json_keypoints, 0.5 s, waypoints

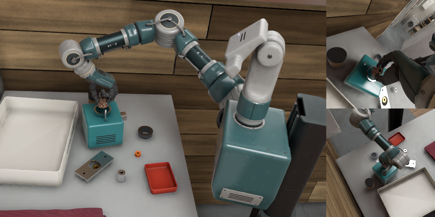R 519 -259 173, -1 1 -100, -86 -51 0, 20, tips 15 28 125, 24 63 125, 7 63 125, -10 40 66, -22 39 59. Base. Camera 183 781 953, 9 -80 -59, -98 -19 11
{"arm": {"points": [519.8, -260.2, 292.5, 536.5, -248.8, 172.5, 501.9, -269.3, 172.5], "thumb": [15.2, 27.8, 124.6], "index": [23.9, 63.0, 125.4], "middle": [6.7, 63.0, 125.4], "ring": [-10.2, 40.5, 66.2], "little": [-21.7, 39.4, 59.4]}, "base": [0.0, 0.0, 0.000]}

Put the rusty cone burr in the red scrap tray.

{"arm": {"points": [519.5, -260.6, 292.3, 528.0, -254.0, 172.3, 509.5, -264.9, 172.3], "thumb": [19.3, 64.5, 108.2], "index": [21.3, 45.2, 118.6], "middle": [5.0, 45.1, 116.7], "ring": [-10.1, 40.4, 60.8], "little": [-20.1, 39.5, 55.1]}}
